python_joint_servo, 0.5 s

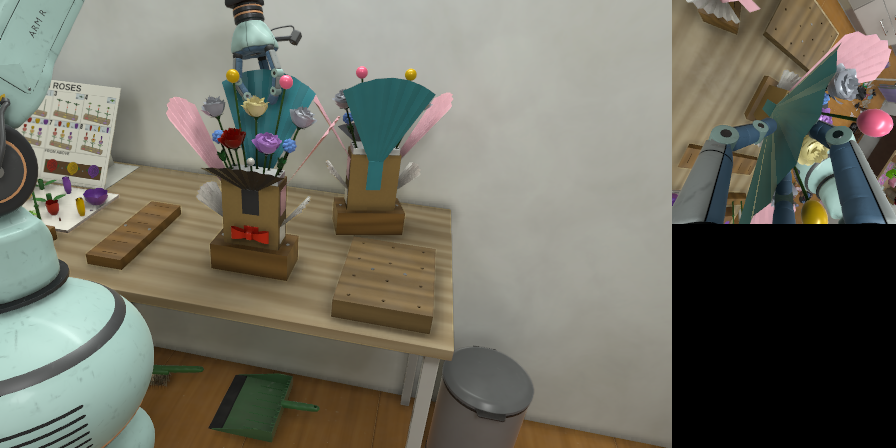R joints 62 30 74 -16 84 162, 166 -502 307, -43 -1 -90, -68 66 32, 21, tips 0 -18 146, 15 9 147, -18 10 147. Torso joints 273. Base. Camera -741 -53 570, 72 -51 -47, -55 -83 7
arm.servo_j([1.081, 0.531, 1.283, -0.271, 1.469, 2.827])
arm.gripper.move(0.021)
arm.move_thumb(0.000, -0.018, 0.146)
arm.move_index(0.015, 0.009, 0.147)
arm.move_middle(-0.018, 0.010, 0.147)
torso.move(0.273)
base.move(0.000, 0.000, 0.000)

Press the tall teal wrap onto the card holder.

arm.servo_j([1.073, 0.528, 1.245, -0.269, 1.510, 2.824])
arm.move_middle(-0.016, 0.009, 0.147)
